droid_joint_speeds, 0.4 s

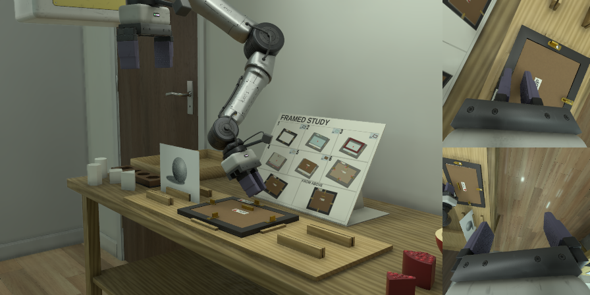R joints 69 27 -77 100 72 -95 -132, 506 -73 1150, 1 3 -100, 39 -92 -2, 94. L joints 47 42 -114 92 -2 -59 -58, 417 289 824, 57 18 -80, 30 -96 -1, 20. Torso joints 639. Base. Camera 1354 -549 1140, -78 60 -16, 61 79 0

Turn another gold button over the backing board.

[0.00, 0.00, 0.00, 0.00, 0.00, 0.00, 0.00, 0.00, -0.01, 0.09, -0.12, -0.15, -0.26, 0.51, -0.15, 0.79, 0.000, 0.000, 0.000, 0.000]
